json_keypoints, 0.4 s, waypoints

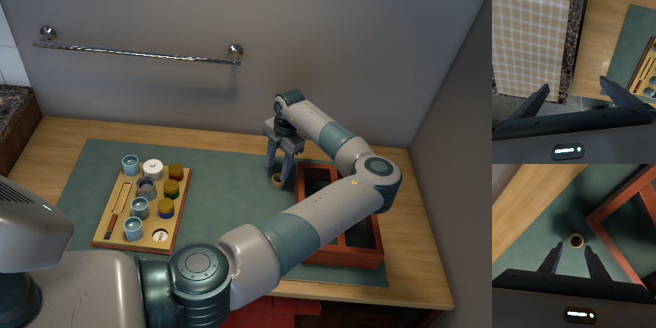R 558 -580 74, 0 0 -100, -92 -38 0, 55. L 648 273 281, 0 0 -100, 0 -100 0, 128. Base. Camera -227 -185 1015, 64 -24 -73, -27 -96 8
{"right": {"points": [558.0, -580.0, 194.4, 592.6, -565.8, 74.4, 523.3, -594.3, 74.4]}, "left": {"points": [647.9, 272.9, 400.7, 647.7, 199.2, 280.6, 647.7, 347.2, 280.9]}, "base": [0.0, 0.0, 0.000]}

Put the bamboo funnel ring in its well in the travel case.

{"right": {"points": [557.8, -590.2, 155.6, 592.1, -576.2, 35.5, 522.9, -604.7, 35.7]}, "left": {"points": [648.1, 273.3, 400.5, 647.8, 199.4, 280.4, 647.8, 347.4, 280.6]}, "base": [-0.1, 0.0, 0.000]}
